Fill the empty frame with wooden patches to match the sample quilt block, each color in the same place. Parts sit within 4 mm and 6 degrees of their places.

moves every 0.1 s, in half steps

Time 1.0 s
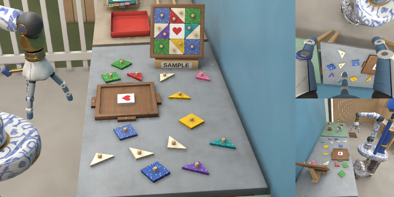C532 R414686541501600500529500596142t500418647i571541647m429541647e339624574

hold
R500496500
R500484500e500486500
R500470500e500468500
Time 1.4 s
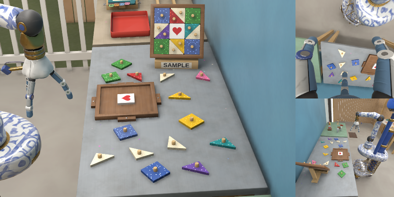C532 R414683541501600500529500596142t500418647i571541647m429541647e339623574

R500460500e500458500
R500450500e500458500
R500450500e500458500
R500454500e500458500
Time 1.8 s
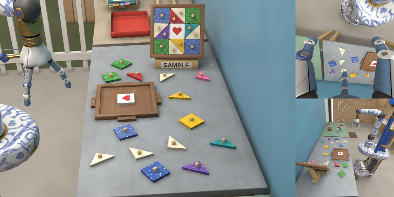C532 R414673541501600500529500596142t500418647i571541647m429541647e339614574

R500456500e500458500
R500460500e500458500
R500458500e500458500
R500460500e500458500
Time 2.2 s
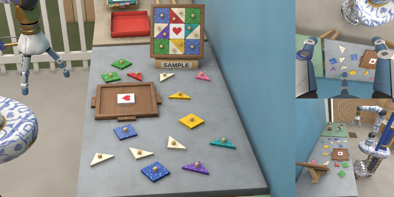C532 R414664541501600500529500596142t500418647i571541647m429541647e339605574

R500458500e500458500
R500456498e500458500
R500460498e500458500
R500470500e500458500
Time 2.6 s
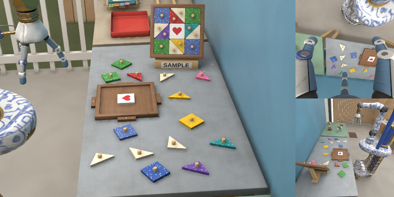C532 R414655541501600500529500596142t500418647i571541647m429541647e339596574

R500482500e500470500
hold
hold
hold
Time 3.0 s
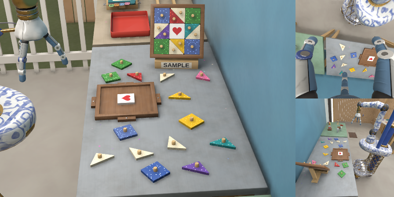C532 R414654541501600500529500596142t500418647i571541647m429541647e339592574

hold
hold
B502500503
B509502512
B518504524
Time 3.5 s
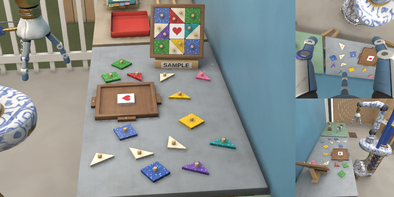C532 R417654542501600500527500596142t500418647i571541647m429541647e340592574

B526506535
B533507545
B538509551
B542510556
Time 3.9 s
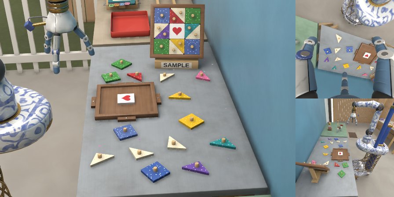C532 R436654554501600500513500599142t500418647i571541647m429541647e354592575

B542510556
B539509553
B534508547
B529507539
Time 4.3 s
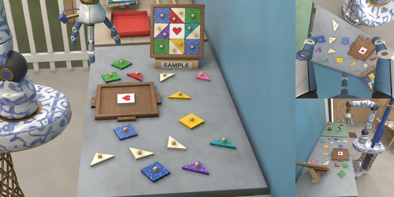C532 R456654570500600500498500600142t500418647i571541647m429541647e372592578

B521505528
B512502516
hold
hold
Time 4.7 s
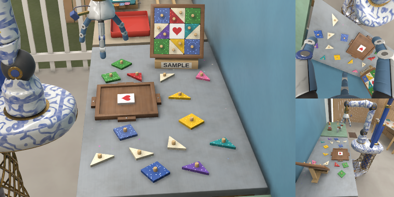C532 R460654574501600500494500600142t500418647i571541647m429541647e378592580

hold
hold
hold
hold
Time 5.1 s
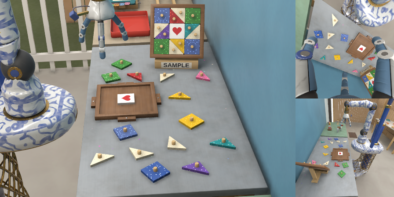C532 R460654574501600500494500600142t500418647i571541647m429541647e378592580

R503510495500502500500t500502500i498499500m502499500
R512522486t500508500i493496500m507496500
R521542472500506500500t500512500i490494500m510494500
R530560462500508500500t500511500i491495500m509495500
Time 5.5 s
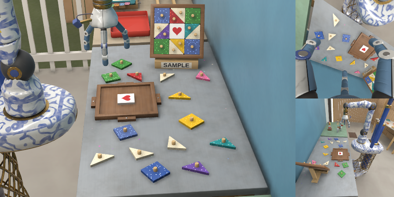C532 R463661570500600500497500600128t500428647i562536647m438536647e381592580

R538576454500510500500t500508500i491495500m509495500
R542584447500512500500t500506500i491495500m509495500
R543590443500512500500t500505500i491495500m509495500
R545590443499512498500t500505500i491495500m509495500
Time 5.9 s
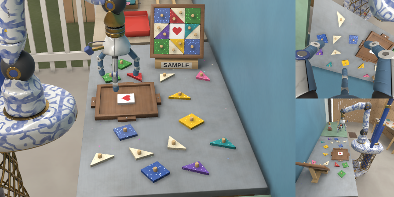C532 R473679559499600501505499600107t500436647i552530647m448530647e395592579

R545590443499514498500t500507500i491495500m509495500
R545592443499514498500t500507500i491494500m509494500
R545590445499512498500t500508500i490494500m510494500
R545590443499512498500t500508500i490494500m510494500
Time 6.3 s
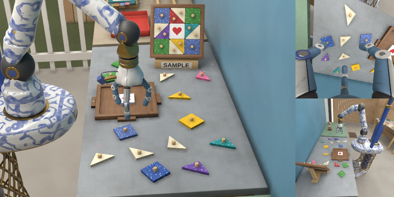C532 R482699547500600500515500599084t500445647i541524647m459524647e414597576

R545590441499512498500t500508500i490494500m510494500
R545590443499512498500t500508500i489494500m511494500
R545592443499514498500t500509500i489494500m511494500
R545590443499512498500t500512499i489494499m511494499
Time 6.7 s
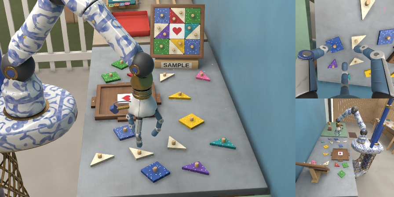C532 R492719534500600500524500597059t500455647i529517647m471517647e433607569

R542582448500510498500t500512499i489494499m511494499
R535568457500510498500t500512500i489494500m511494500
R526546469499508498500t500512500i496497500m504498500
R515524481t500511500i496497500m504497500
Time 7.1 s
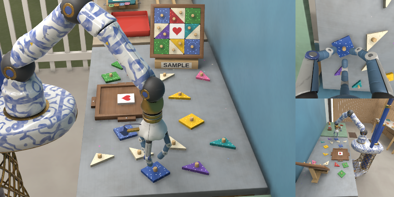C532 R498732526500600500530500595034t500471647i519511647m481511647e444619562

R508512492t500512500i497498500m503498500
R502506499t500502499i494497498m506497498
Rt500508497i486492494m514492494
R500500500t500503500i499500500m501500500
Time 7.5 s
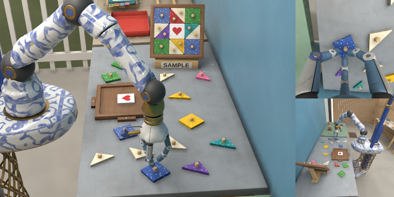C532 R499733525500600500530500595014t500479645i511506644m489506644e445620561

Rt500506499i495497498m505497498
Rt500498502i507504503m493504503
Rt500500501i505503502
R503506505m495503502
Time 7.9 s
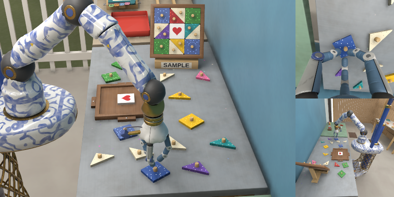C532 R499734525500600500530500595020t500480646i515509646m485509646e445620561

R504516507
R503532505
R502542500t500503500i498499500m502499500
R500538500t500505500i496498500m504498500
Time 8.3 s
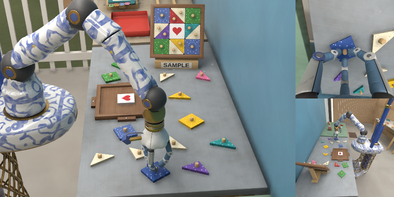C532 R500741526500600500530500595020t500483647i516509647m484509646e448623560

R500524500
R500512500t500505500i496498500m504498500
Rt500505500i496497500m504497500
Rt500505500i496497500m504497500
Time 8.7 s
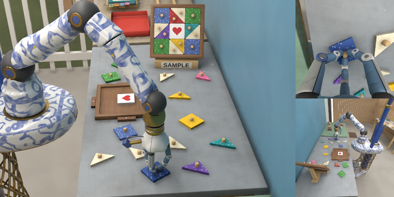C532 R500743526500600500530500595011t500487647i512507647m488507647e449625559

Rt500503498i495497497m504497497
Rt500511493i485491490m514492490
Rt500519488i477486482m523487483
Rt500520487i475486481m525486481
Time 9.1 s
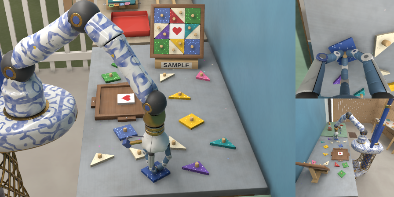C532 R500743526500600500530500595008t500489646i511506646m489506646e449625559

Rt500520488m524486482
Ri476486482
Rt500519489
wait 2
R500486500
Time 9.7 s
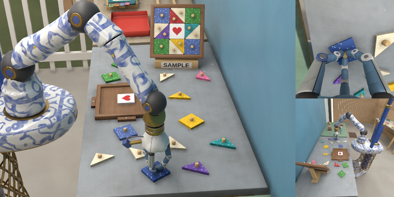C532 R500743526500600500530500595008t500489646i510506646m489506645e449625559

R500470502
R499458514500502502500
R496456532500506502500
R495458561500508502500e483466551
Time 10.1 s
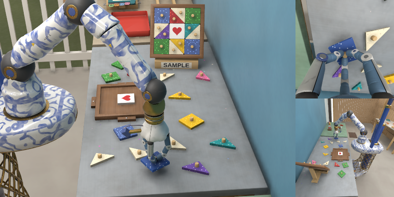C532 R499734531500600500533500594008t500489646i510506646m489506645e446620563

R493466587498512501500
R491482611497514503500
R490494623497516503500
R489498627497516503500
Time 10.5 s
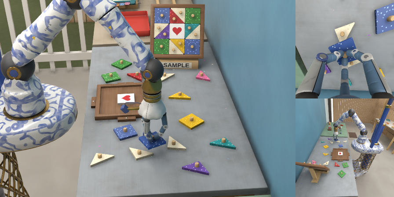C532 R497731555498600497543503590008t500489646i510506646m489506645e442614578

R489500629497516503500
R491500630498516501500
R488500631498518501500
R488500631497518503500e484502574
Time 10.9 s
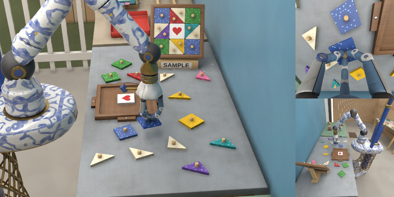C532 R495731584497600495554506584008t500489646i510506646m489506645e439612593

R489500627497516503500e486508573
R491500628498516501500e485510568
R491500628498518501500e486512565
R491500628498516501500e486518565
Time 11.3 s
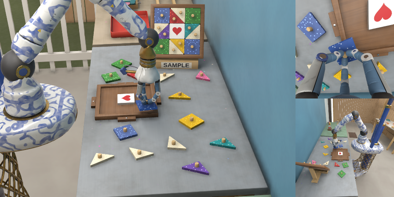C532 R492731612495600493564509576008t500489646i510506646m489506645e435614609

R491500630498516501500e486522565
R491498630498518501500e487526563
R489500627498518501500i481489486m519489486e489530561
R490506617498514501500e492536556
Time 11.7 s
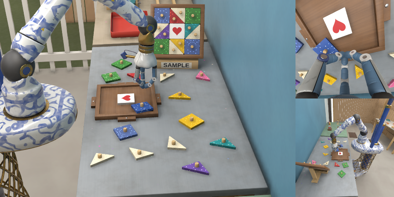C532 R490731641492599491573512567000t500494643i505503643m494503643e432620623

R492512597498512500500t500499503i502501504m498501504e497536547
R495518569500510500500e500532535
R498522543i500500503m500500503
R500518518t500504500i496498500m503498500
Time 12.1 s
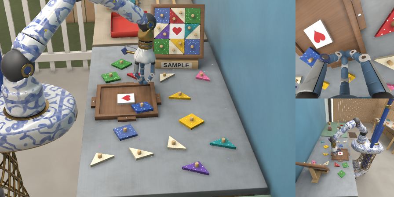C532 R489735654491599491577513563001t500492647i507504647m492504647e432627632

R501508504t500503499i496498498m504498498
Rt500507497i491495495m509495495
R500500498t500505498i494497497m506497497
R500498500i495497497
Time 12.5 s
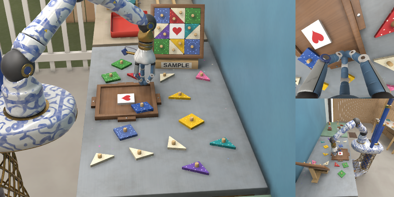C532 R489736654492599491577512563000t500493647i506504647m493504647e432628632

R500486500t500501498i498499498m502499498
R500474498t500494499i505502499m496502499
R500470484498498500500t500489500i509505500m491505500
R498474465499496498500t500490500i509505500m491505500
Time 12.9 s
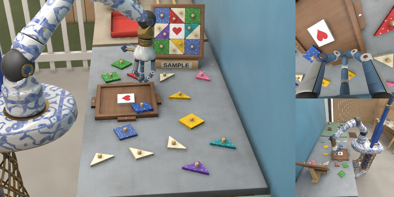C532 R489731652492599490576512564011t500486647i511507646m489506646e431625631

R497482429499492496500
R495492396497486495500t500497500
R497498380496484493500
R496500384496486493500
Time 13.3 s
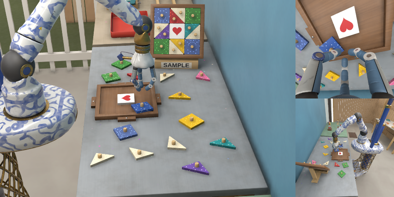C532 R489729630498599489570509571021t500481647i516509646m484509646e429616622

R495502412495490495500
R498506442497492497500
R500506473
R500506490
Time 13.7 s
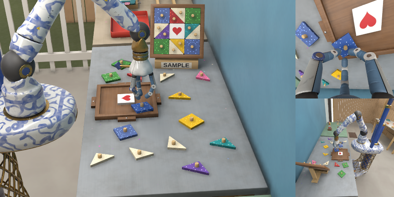C532 R488730619501599487567509574022t500481647i516509646m484509646e428612616

hold
hold
hold
R499508504
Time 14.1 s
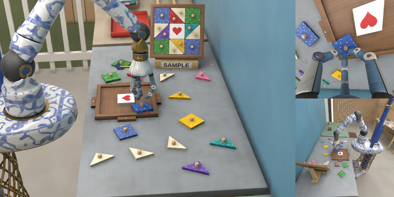C532 R488731619501599487567509574022t500481647i516509646m484509646e429613616

R497518505
R498530501e510516517
R499538496t500503500i498499500m502499500e515520516
R501534496t500505500i496498500m504498500
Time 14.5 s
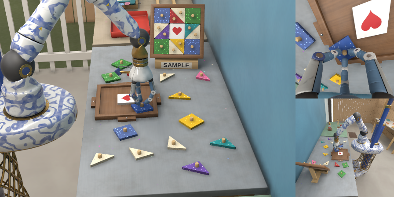C532 R488738619501599486567510574020t500482647i515509646m484509646e431616619

R499522496t500505500
R499510498t500505500i496498500m504498500
Rt500505500i496498500m504498500
Rt500505500i496497500m500500501
Rt500504498i495497497m505497497
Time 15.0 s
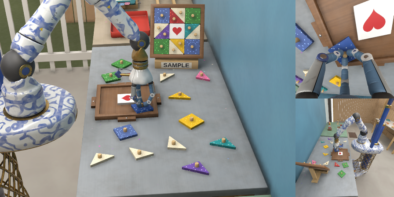C532 R488739618501599487567510574011t500488648i512507647m487507647e432617620

R500504500t500511493i485491490m515491490
Rt500518489i477486483m524486483
Rt500520487i475485481m525485481
Rt500519488i476486482m525486482
hold
Rt500519489
hold
R500498500
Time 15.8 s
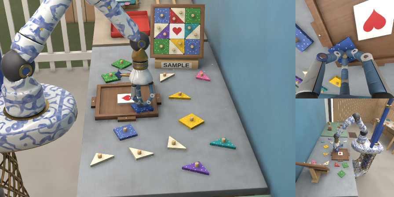C532 R488740618501599487567509574008t500489646i510506646m489506646e432617620

R500486500
R501472502
R500462516500504500500
R501458539500510502500
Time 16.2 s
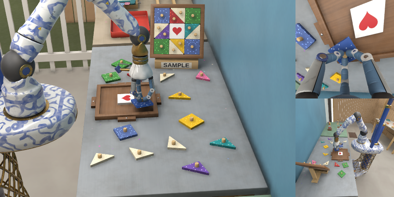C532 R488734621500599487569509572008t500489646i510506646m489506646e430615619

R502472577503520503500
R504490608505528503500
R504504625505532505500
R501512620505530505500
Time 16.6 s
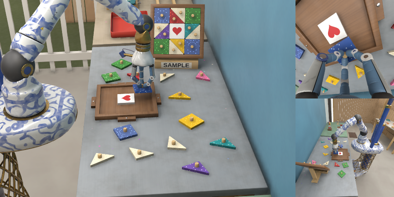C532 R488732644495599490582510557008t500489646i510506646m489506646e429620627

R502520591503522503500
R501524554501514502500i475487482
R500518525
R500510506502502500500
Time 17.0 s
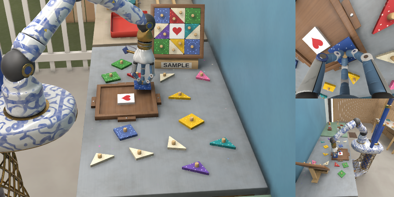C532 R488736655492599491586511549008t500489646i510506646m489506646e431627633

hold
hold
hold
R498502500502500499500
R496506501504498499500
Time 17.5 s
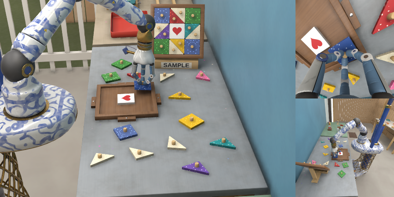C532 R488736655492599493586510549008t500489646i510506646m489506646e431627633

R496508499
R500510500
R503508503
R505506505502500500500
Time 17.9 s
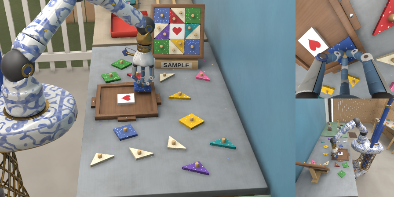C532 R488738655492600494586510550008t500489646i510506646m489506646e432628633

R501508502505500497500
R498512500510500492500t500514492i481490487m519490487
R497514497513500489500t500505498i493497497m507496497
R497510497511500488500t500500499i501500500m500501500
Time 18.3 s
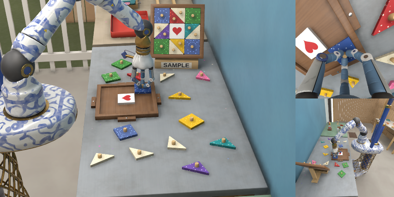C532 R488741655497600500586502550008t500488646i510506646m489506646e432626631

R497506497t500499500i501501500m499501500
R498502500502500499500t500499500i501501500m499501500
Rt500498500i501501500m498501500e497502505
Rt500496500i503502500m497502500
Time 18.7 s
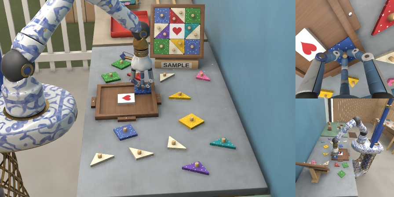C532 R488741655500600503586498551012t500487646i512507646m487507646e431624630

Rt500496500i503501499m496502500
Rt500496500
R500498500t500496500m497502500
R500486500
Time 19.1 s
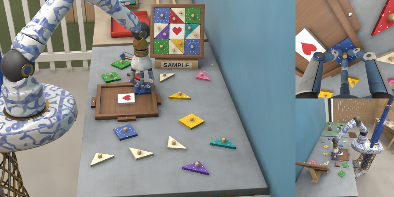C532 R488741655500600503586499551019t500483645i515508645m484509645e431624630

R498472501
R490466506t500500501i501501501m501500501
R479468518500498500500t500500501
R461480534498496500500m501500501
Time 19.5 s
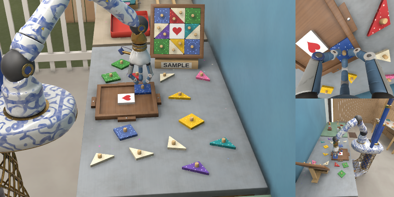C532 R486735657500600503586498551021t500481646i516509646m483510646e427621629

R445492548498494500500
R431498561498492500500
R423500570498492501500
R418500572498492501500
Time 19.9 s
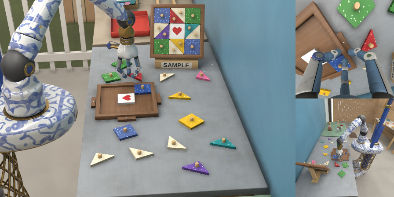C532 R471734670500600502583499555021t500481646i516509646m484510647e418619634

R421500571498492500500
R429500563498494500500
R440502551500494502500
R458508535500496502500
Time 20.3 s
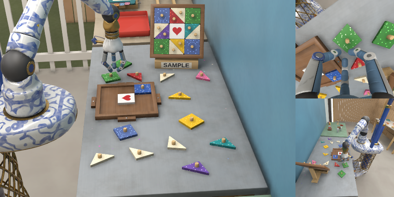C532 R456734683500600500580500560021t500481646i516509646m484510647e410620639

R476514523
R491512510
R498506501
hold
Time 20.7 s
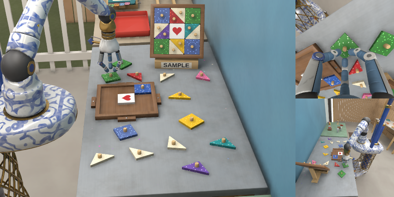C532 R453736686500600500580500560021t500481646i516509646m484510647e408621641

hold
R500504500
R498518501
R496532501t500502500i498499500m502498500
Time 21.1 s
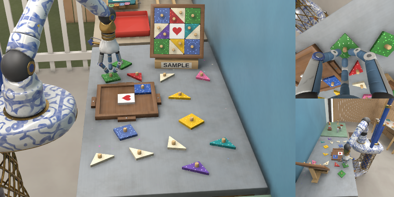C532 R452738686500600500580500560021t500481646i516509646m484510647e409622642

R498532501t500504500i496498500m504497500
R500524500t500504500m504497500e499514512
R500514500t500504500i496498500m505497500
Rt500504500i496498500m505498500
